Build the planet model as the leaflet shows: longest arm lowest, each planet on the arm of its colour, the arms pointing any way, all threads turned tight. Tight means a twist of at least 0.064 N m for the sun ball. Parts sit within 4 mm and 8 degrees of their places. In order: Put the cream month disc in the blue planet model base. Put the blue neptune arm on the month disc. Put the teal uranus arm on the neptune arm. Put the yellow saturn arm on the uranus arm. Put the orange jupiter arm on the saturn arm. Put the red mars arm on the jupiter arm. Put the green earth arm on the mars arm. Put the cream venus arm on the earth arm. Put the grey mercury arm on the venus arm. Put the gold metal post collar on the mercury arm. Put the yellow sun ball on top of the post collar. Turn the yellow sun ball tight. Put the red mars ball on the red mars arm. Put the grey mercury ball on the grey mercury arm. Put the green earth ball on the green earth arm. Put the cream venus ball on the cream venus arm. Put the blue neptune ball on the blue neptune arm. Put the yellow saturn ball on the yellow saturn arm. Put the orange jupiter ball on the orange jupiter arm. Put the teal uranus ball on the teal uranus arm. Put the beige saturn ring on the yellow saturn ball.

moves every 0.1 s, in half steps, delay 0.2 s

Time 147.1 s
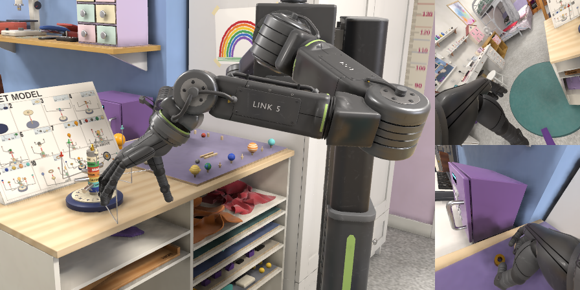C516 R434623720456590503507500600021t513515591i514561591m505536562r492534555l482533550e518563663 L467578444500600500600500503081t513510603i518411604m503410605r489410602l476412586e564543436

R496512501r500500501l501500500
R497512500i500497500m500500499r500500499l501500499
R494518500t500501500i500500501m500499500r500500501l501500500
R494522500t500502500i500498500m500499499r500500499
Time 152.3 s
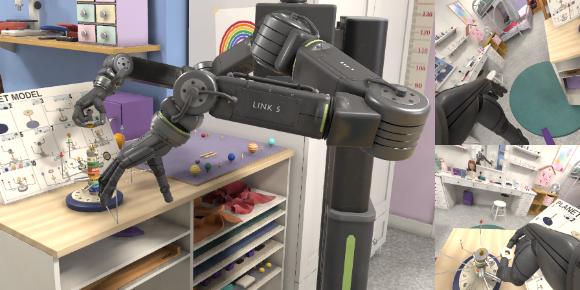C516 R415585579517590460408500460009t515524590i515553592m505537556r491535550l482534545e492560645 L467578444500600500600500504081t513510603i518411604m503410605r489410602l476412586e565543436

R504522471498488501500
R504512486t499501500i500497499
hold
Rm500500501
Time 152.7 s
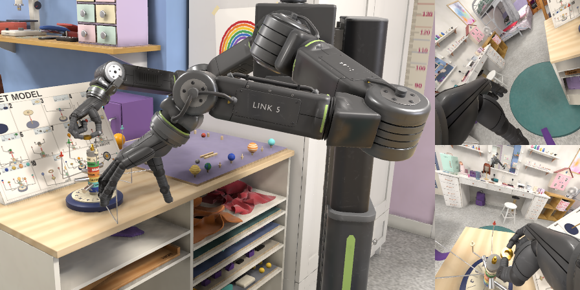C516 R415590570522590462414500450009t515524590i515553592m505537556r491535550l482534545e488561638 L467578444500600500600500503081t513510603i518411604m503410605r489410602l476412586e565543436

R501498502t500501499r500500501l501500501
hold
hold
hold
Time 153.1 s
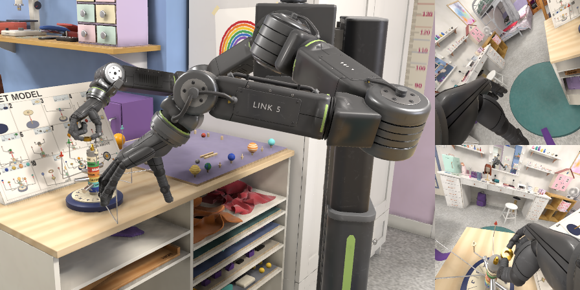C516 R415590569522590462414500449009t514523591i515554592m505537557r491535551l482534546e488561637 L467578444500600500600500504081t513510603i518411604m503410605r489410602l476412586e565543436

R503498503
R502498506
hold
hold
hold
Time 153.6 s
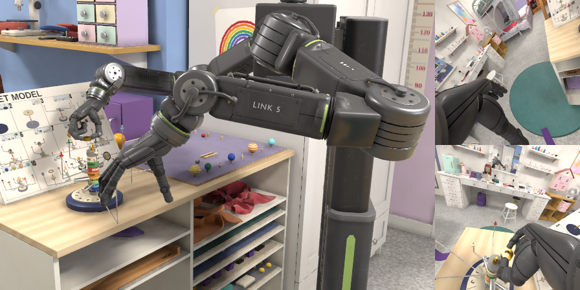C516 R415590570522590462414500449009t514523590i515554592m505537557r491535551l482534546e488561637 L467578444500600500600500503081t513510603i518411604m503410605r489410602l476412586e565543436

hold
R509500495
R518502490
R522504486
R522504486498500501500e506504508
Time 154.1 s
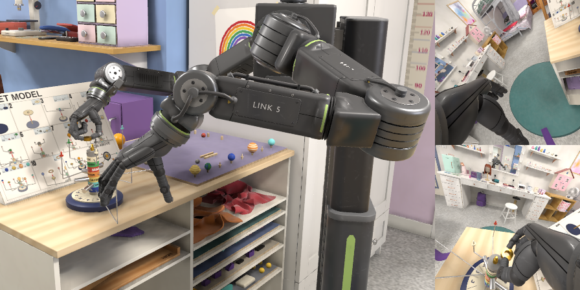C516 R415590570522590462414500449009t514523590i515554592m505537557r491535551l482534546e488562637 L467578444500600500600500503081t513510603i518411604m503410605r489410602l476412586e565543436

R516504491
R510506497
R506510500
R503514500
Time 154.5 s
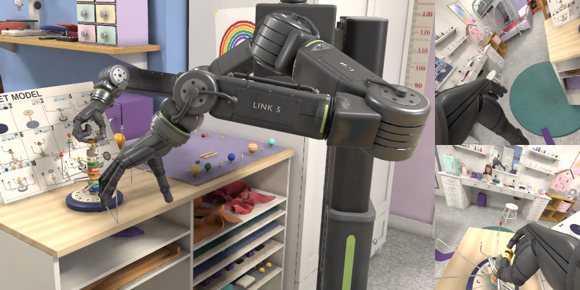C516 R418591567522590462414499449009t514523590i515554592m505537557r491535551l482534546e489562638 L467578444500600500600500503081t513510603i518411604m503410605r489410602l476412586e565543436

R501518502
R501520502
R503518503
R504516502
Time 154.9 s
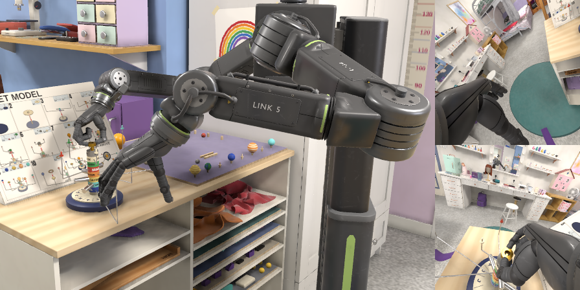C516 R418593567522590462414499449009t514523590i515554592m505537557r491535551l482534546e490563638 L467578444500600500600500503081t513510603i518411604m503410605r489410602l476412586e565543436

hold
hold
hold
hold
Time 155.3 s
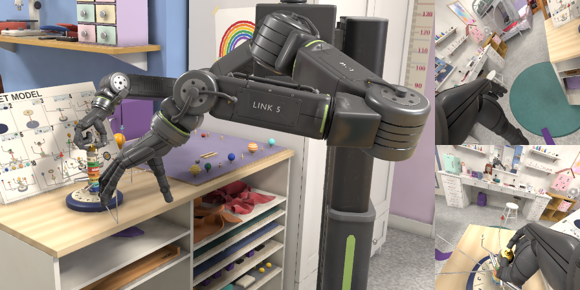C516 R418596567522590462414499449009t514523590i515554592m505537557r491535551l482534546e491564638 L467578444500600500600500503081t513510603i518411604m503410605r489410602l476412586e565543436

R501500502
Rt500501500i500499500
Rt500499500i500501500
Rt500498500
Rt500497500i500502500
Ri500503500
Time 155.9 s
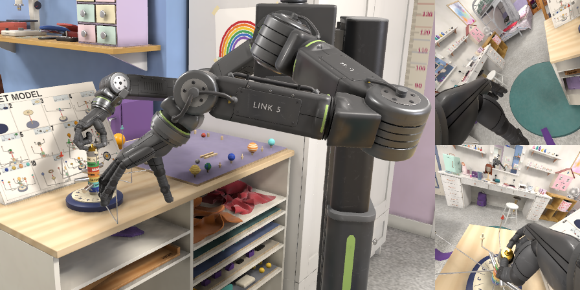C516 R418596567522590462414499449010t514523590i515554592m505537557r491535551l482534546e491564638 L467578444500600500600500503081t513510603i518411604m503410605r489410602l476412586e565543436

Rt499498500
Rt499498500
R503496503t499496500i499504500
R504486505501502502500t499494501i498507500m500500502r500500502l500500501
R503474510503506500500t499494500i499505499m500500504r500499502
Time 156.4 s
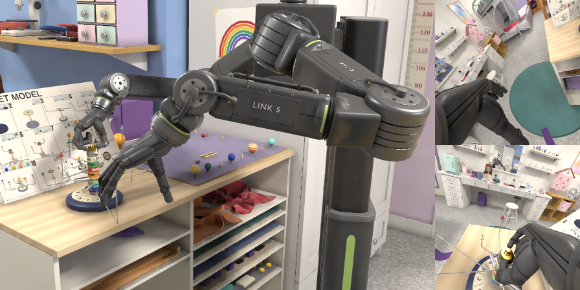C516 R418596567522590462414499449014t514520590i515557592m505537557r491535551l482534546e490564638 L467578444500600500600500503081t513510603i518411604m503410605r489410602l476412586e564543436

R506460526504512502500t500499500i500502500m500500504r500499503l500500501
R508448550507518502500t501502500m500500503l500500501
R512442579510524502500m500500502r500500502l500500501
R515442602511528504500l500500501
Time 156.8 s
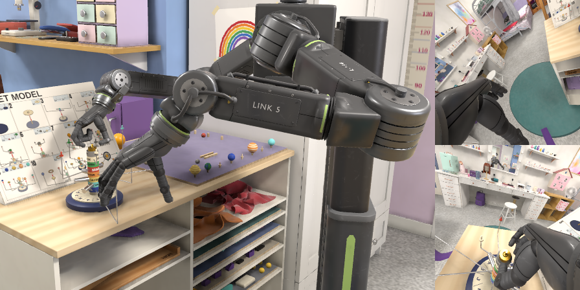C516 R418593569520590462412500452023t513514590i514562591m505537560r491534553l482534547e491563639 L467578444500600500600500503081t513510603i518411604m503410605r489410602l476412586e565543436

R517446619513532502500r500500501l500500501
R519452628513534502500
R518458634513534502500
R520466635513534500500
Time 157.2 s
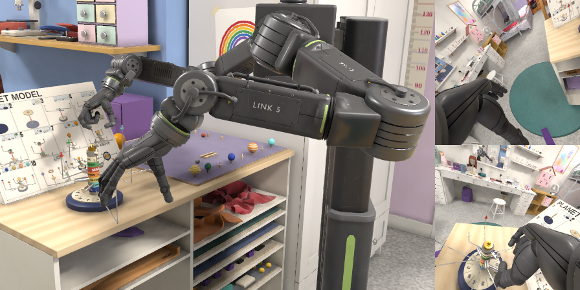C516 R420584583513593465406500465020t514517591i514562592m505537562r491534555l482534548e496559650 L467578444500600500600500503081t513510603i518411604m503410605r489410602l476412586e565543436

R521474637513534500500
R522480638514534501500
R522488638514536501500e566462560
R521492639514534501500t499497500i499503500
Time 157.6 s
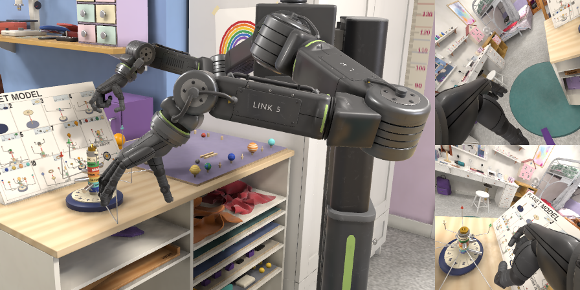C516 R423578605506595470401501484020t514517591i514562592m505537562r491534555l482534549e505554661 L467578444500600500600500503081t513510603i518411604m503410605r489410602l476412586e564543436

R518496639514534501500t499492501i499508500
R518496639513534500500t499487506i499513506
R514500637513534500500t499489507i500509507
R509504638513534500500i500507506
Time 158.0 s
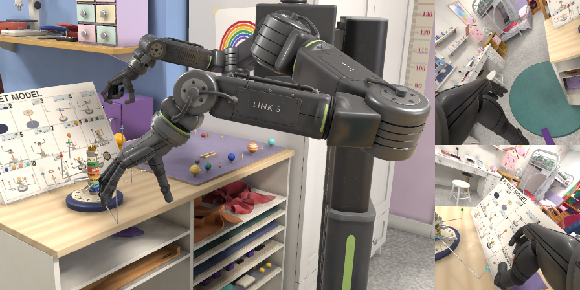C516 R426577628500597476400501504024t513514591i513565592m505537562r491534555l482534549e516549670 L467578444500600500600500503081t513510603i518411604m503410605r489410602l476412586e564543436

R504514638514534498500t500496503
R500522636514536498500
R492536630515536496500
R483550626515538496500
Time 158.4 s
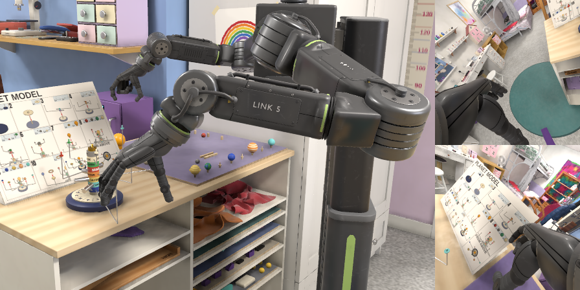C516 R427577650496599484403500523041t513503598i513576599m505537562r491534555l482534549e523544675 L467578444500600500600500503081t513510603i518411604m503410605r489410602l476412586e564543436

R476564617515536496500
R469576609513536494500
R466584599512534495500
R464588593512532495500
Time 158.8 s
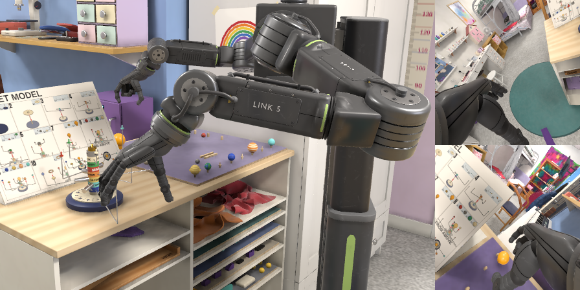C516 R425585672496600491409500542042t513502599i513576599m505537562r491534555l482534549e523545675 L467578444500600500600500503081t513510603i518411604m503410605r489410602l476412586e564543436

R466582578510526497500
R470572564509522495500
R479554546
R486536530506510498500
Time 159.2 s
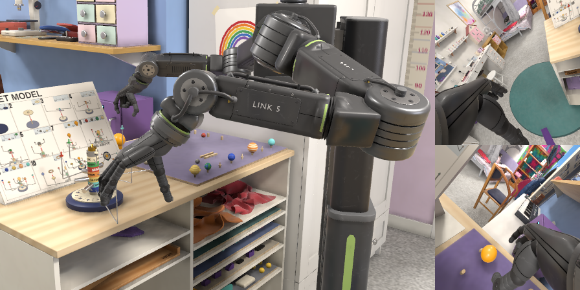C516 R419598688498600497418501558042t513502599i513576599m505537562r491534555l482534549e514550669 L467578444500600500600500503081t513510603i518411604m503410605r489410602l476412586e564543436

R492520515
hold
hold
hold
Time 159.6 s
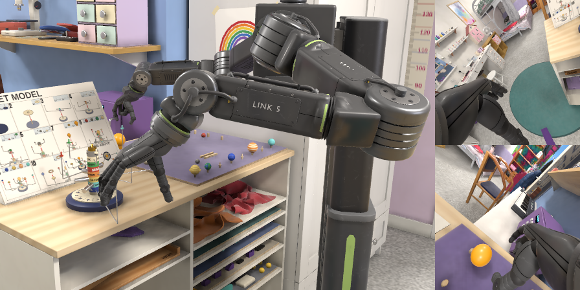C516 R416606694500600500423501563042t513502599i513576599m505537562r491534555l482534549e508552665 L467578444500600500600500503081t513510603i518411604m503410605r489410602l476412586e565543436

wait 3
R502500499
hold
hold
R502498499
hold
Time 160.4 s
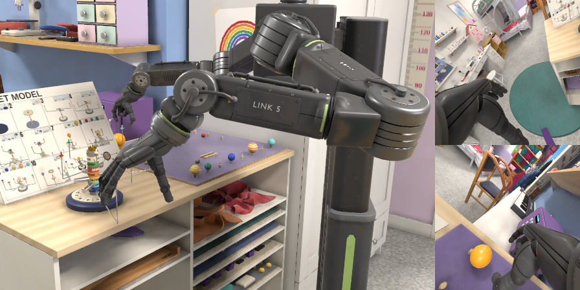C516 R416606694500600500423500564042t513502599i513576599m505537562r491534555l482534549e507553664 L467578444500600500600500503081t513510603i518411604m503410605r489410602l476412586e564543436

hold
Ri500501501
Rt500497502i500504503
Rt501493505i500508505
Rt500490504i500510503
Rt502491502i500505502
Rt500495500i500504500
Rt499497500
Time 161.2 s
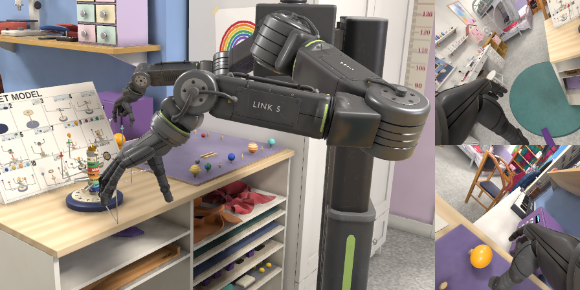C516 R416606694500600500423500564053t513495603i513585604m505537562r491534555l482534549e507553664 L467578444500600500600500503081t513510603i518411604m503410605r489410602l476412586e564543436

hold
hold
R499508496t500510502i500495502l501499501
R495516491t500512502i500489502
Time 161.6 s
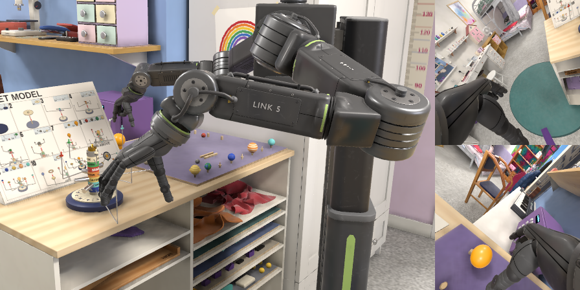C516 R416606694500600500423500564061t513489603i512589604m505537562r491534555l482534549e507553664 L467578444500600500600500503081t513510603i518411604m503410605r489410602l476412586e564543436

R491528486t500508501i500489501
R487534485t500503500i500495500
R487540482t500502500i500497500
R487540485t500501500i500499500
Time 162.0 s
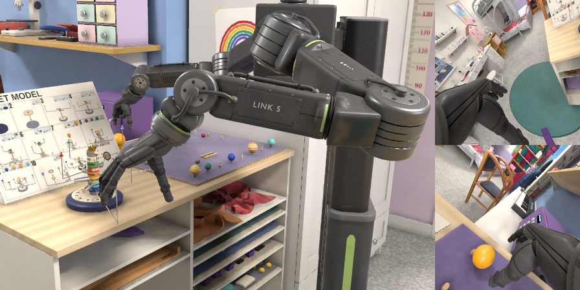C516 R415609693500600500423500564045t513500605i513578606m505537562r491533555l482533550e505554662 L467578444500600500600500503081t513510603i518411604m503410605r489410602l476412586e564543436

R491540486t500503500i500494500
R494536490t500500499i500499500
R496530493t500503500i500496500
R498524494t500503500i500495500
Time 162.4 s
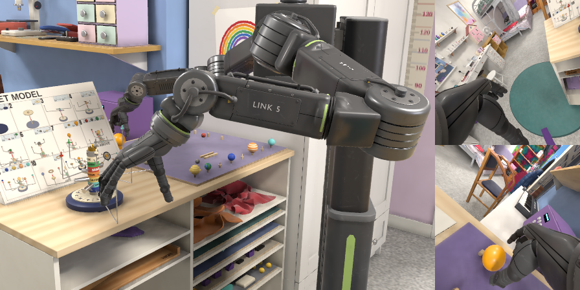C516 R412615691500600500423500563043t513501605i513576605m505537562r491533555l482533550e503556659 L467578444500600500600500503081t513510603i518411604m503410605r489410602l476412586e564543436

R500514497t500504500i500496500
Rt500503500i500496500
Rt500503500i500495500
Rt500503500
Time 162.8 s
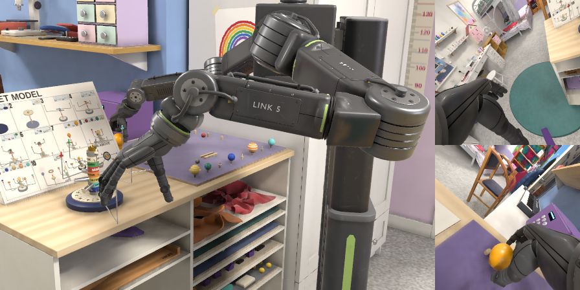C516 R412620690500600500423500564036t513505605i513571605m505537562r491533555l482533550e500557656 L467578444500600500600500503081t513510603i518411604m503410605r489410602l476412586e565543436

Rt500503500i500495500
Rt500504500i500495500
Rt500504500i500500499
Ri500496500
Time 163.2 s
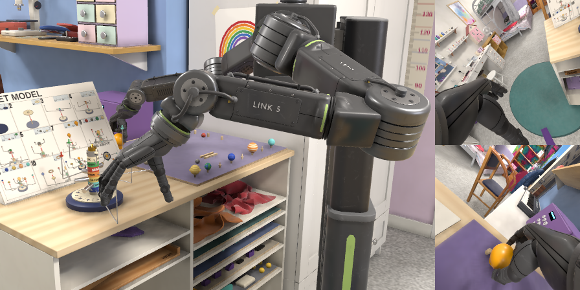C516 R412620690500600500423500564032t513508605i513566605m505537562r491533555l482533550e500557656 L467578444500600500600500503081t513510603i518411604m503410605r489410602l476412586e565543436

Rt500509500i501490499m500500498r500501498l500500499
Rt501514498i502484497m500500497r500500497l500500498
R503492500t501514498i502484497
R503482500t501517498i502484497m500500497r500500498l501500498
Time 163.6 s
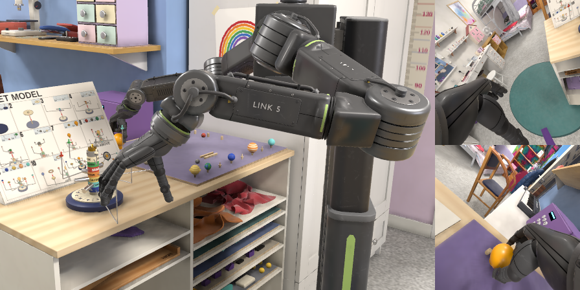C516 R412620690500600500423500564029t513509605i513565605m505537561r491534554l482533549e500557656 L467578444500600500600500503081t513510603i518411604m503410605r489410602l476412586e565543436

R503466497500496500500i501485497r500500498l501501498e513486518
R508450491498492501500m500500497r500500498e524480532
R517430480500486500500r500500498l500500498
R530414461500478500500
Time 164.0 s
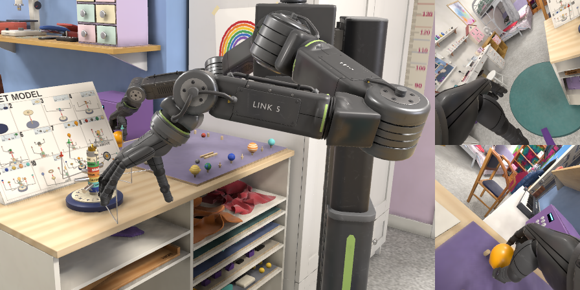C516 R412617690500600501422500563028t513509605i513564605m505537558r492534552l483534547e501557657 L467578444500600500600500503081t513510603i518411604m503410605r489410602l476412586e565543436

R543402443500472500500m500500498r500500498l500500498
R550396426500468500500
R554398415499464498500
R552402407499464498500m500501498r500501498l500501499
